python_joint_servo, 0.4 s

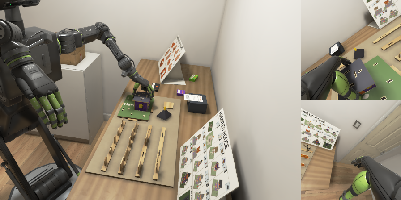R joints 101 45 -64 95 -108 97 -136, 534 -227 428, 0 0 -100, 100 0 0, 96, tips 15 -12 123, 21 106 124, 4 106 125, -13 107 122, -28 104 102. L joints 92 103 -120 120 34 -41 73, 360 484 92, 9 -3 -100, -90 -43 -7, 93, tips 14 7 124, 23 -101 125, 6 -100 125, -10 -42 58, -22 -41 53. Torso joints 454. Base. Camera 1039 -524 806, -45 73 -52, 83 56 7
right.servo_j([1.760, 0.792, -1.125, 1.654, -1.877, 1.701, -2.371])
right.gripper.move(0.096)
right.move_thumb(0.015, -0.012, 0.123)
right.move_index(0.021, 0.106, 0.124)
right.move_middle(0.004, 0.106, 0.125)
right.move_ring(-0.013, 0.107, 0.122)
right.move_little(-0.028, 0.104, 0.102)
left.servo_j([1.606, 1.802, -2.090, 2.097, 0.588, -0.715, 1.270])
left.gripper.move(0.093)
left.move_thumb(0.014, 0.007, 0.124)
left.move_index(0.023, -0.101, 0.125)
left.move_middle(0.006, -0.100, 0.125)
left.move_ring(-0.010, -0.042, 0.058)
left.move_little(-0.022, -0.041, 0.053)
torso.move(0.454)
base.move(0.000, 0.000, 0.000)

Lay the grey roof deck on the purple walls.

left.servo_j([1.604, 1.799, -2.097, 2.091, 0.577, -0.708, 1.278])
left.gripper.move(0.094)
left.move_thumb(0.014, 0.008, 0.124)
left.move_index(0.023, -0.102, 0.125)
left.move_middle(0.006, -0.101, 0.125)
left.move_little(-0.021, -0.040, 0.053)
